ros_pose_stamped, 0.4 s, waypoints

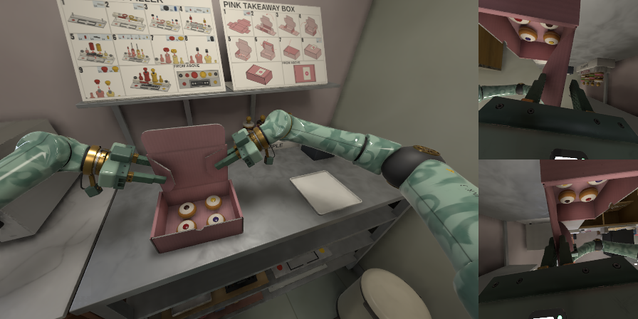R 579 -88 160, 9 87 -49, -99 2 -14, 7. L 584 70 164, 4 -87 -49, 99 -3 13, 47. Base. Head -18 35. Camera 197 -28 443, 78 -25 -57, -31 -95 0
right_pose: {position: {x: 0.5792, y: -0.0883, z: 0.1601}, orientation: {x: -0.627, y: 0.593, z: 0.308, w: 0.401}}
right_gripper: {position: 0.0068}
left_pose: {position: {x: 0.5844, y: 0.0703, z: 0.1636}, orientation: {x: 0.642, y: 0.578, z: -0.320, w: 0.389}}
left_gripper: {position: 0.0470}
base: {forward: 0.0000, left: 0.0000, turn_left: 0.000}
head: {pan: -0.315, tilt: 0.612}

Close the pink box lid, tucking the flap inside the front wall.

right_pose: {position: {x: 0.5705, y: -0.0880, z: 0.1529}, orientation: {x: -0.669, y: 0.528, z: 0.230, w: 0.469}}
right_gripper: {position: 0.0005}
left_pose: {position: {x: 0.5797, y: 0.1284, z: 0.1857}, orientation: {x: 0.677, y: 0.527, z: -0.237, w: 0.455}}
left_gripper: {position: 0.0176}
base: {forward: 0.0000, left: 0.0001, turn_left: 0.000}
